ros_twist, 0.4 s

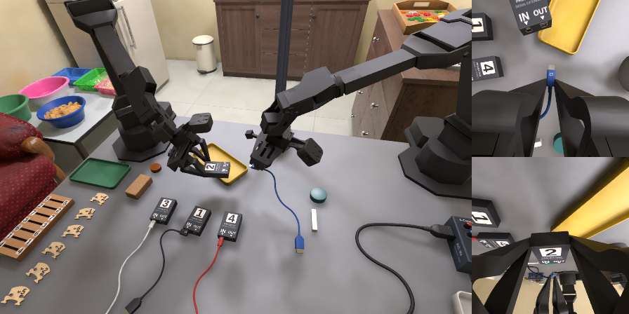R 220 -173 75, -4 54 -84, -100 -8 -1, 44. L 212 -28 95, -8 -28 -96, -97 26 0, 10. Camera 673 42 563, -71 -20 -68, -21 97 -7

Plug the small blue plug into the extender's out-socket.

right_twist: {linear: {x: 0.000, y: 0.000, z: 0.000}, angular: {x: 0.00, y: 0.00, z: 0.00}}
right_gripper: {position: 0.040}
left_twist: {linear: {x: -0.024, y: -0.068, z: -0.003}, angular: {x: 0.14, y: -0.03, z: 0.84}}
left_gripper: {position: 0.005}
